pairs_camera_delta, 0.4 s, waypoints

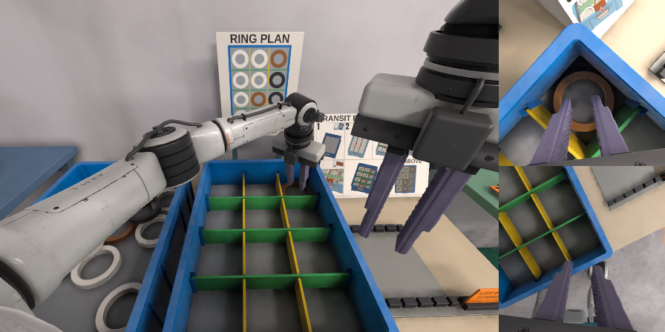R 160 77 263, 0 81 58, 83 33 -46, 28. L 144 53 683, 13 69 71, 79 36 -50, 28. Base. Camera 1291, 0 -81 -58

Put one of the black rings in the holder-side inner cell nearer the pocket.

R: position x=+124 y=+72 z=-29 rotation rx=+0.0 ry=+18.6 rz=+13.8 grip=-1 | L: position x=-97 y=-48 z=-56 rotation rx=-2.2 ry=-1.0 rz=+1.3 | base forward=+0 left=+0 turn_left=+0.0
